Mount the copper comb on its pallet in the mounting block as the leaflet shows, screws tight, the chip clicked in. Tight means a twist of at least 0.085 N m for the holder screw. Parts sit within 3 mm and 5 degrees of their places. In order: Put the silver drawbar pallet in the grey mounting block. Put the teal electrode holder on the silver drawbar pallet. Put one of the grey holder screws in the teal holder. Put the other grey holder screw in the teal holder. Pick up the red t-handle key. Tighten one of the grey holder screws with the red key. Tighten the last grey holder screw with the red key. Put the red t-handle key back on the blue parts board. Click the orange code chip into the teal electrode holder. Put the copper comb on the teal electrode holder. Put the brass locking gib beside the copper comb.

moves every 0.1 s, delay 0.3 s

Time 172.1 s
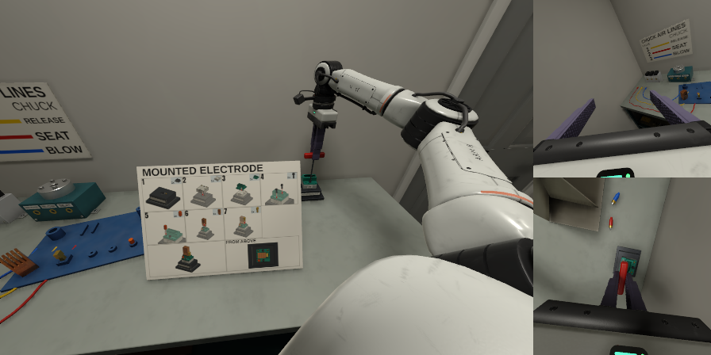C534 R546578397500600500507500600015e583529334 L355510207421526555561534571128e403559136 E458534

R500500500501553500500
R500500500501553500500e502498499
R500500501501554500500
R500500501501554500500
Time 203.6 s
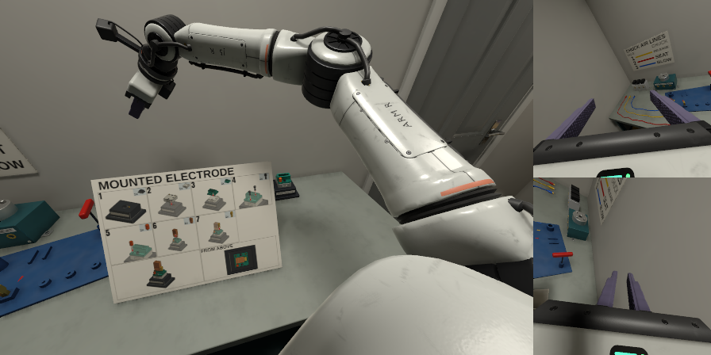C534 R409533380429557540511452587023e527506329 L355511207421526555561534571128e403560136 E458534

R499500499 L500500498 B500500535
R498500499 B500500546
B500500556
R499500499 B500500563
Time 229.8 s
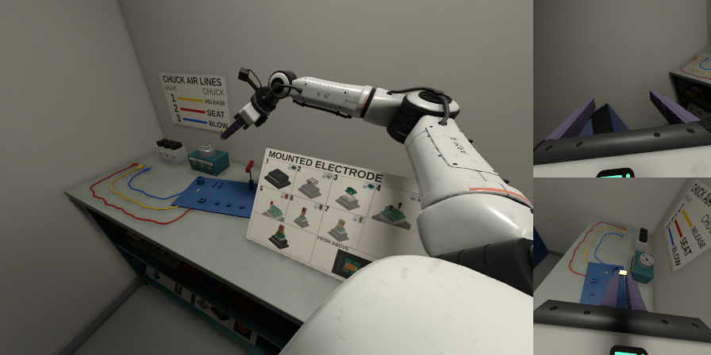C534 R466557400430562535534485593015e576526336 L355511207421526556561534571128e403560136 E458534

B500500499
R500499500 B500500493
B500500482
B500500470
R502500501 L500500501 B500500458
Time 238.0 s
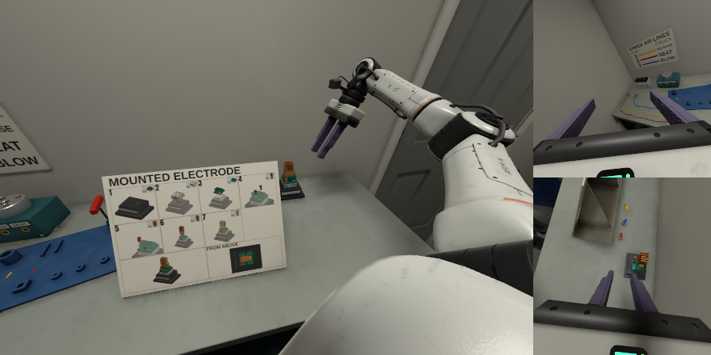C534 R545571390459591491480501598040e594533328 L355511207421526555561534571128e403560136 E458534

hold
hold
hold
hold
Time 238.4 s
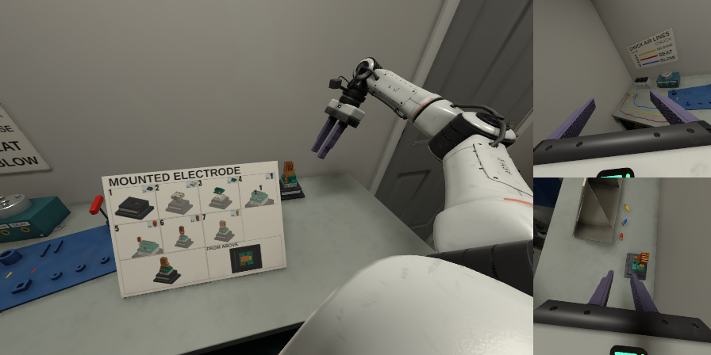C534 R546572390459591491480501598040e595533328 L355511207421526555561534571128e403560136 E458534

hold
hold
hold
hold
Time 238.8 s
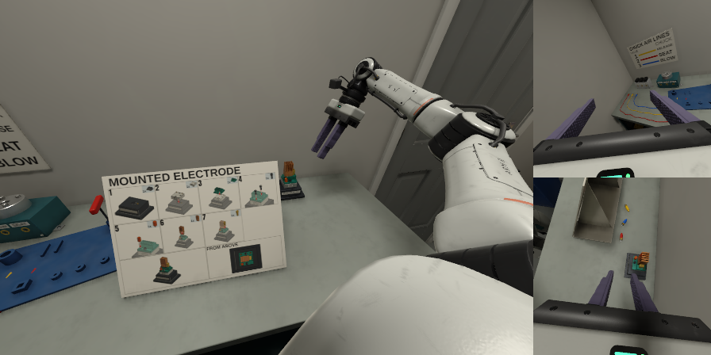C534 R546572390459591491480501598040e595533328 L355511207421526555561534571128e403560136 E458534

hold
hold
hold
hold
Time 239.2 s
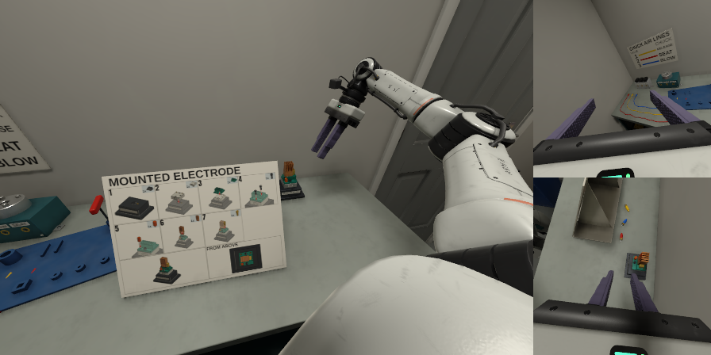C534 R546572390459591491480501598040e595533328 L355511207421526555561534571128e403560136 E458534

done
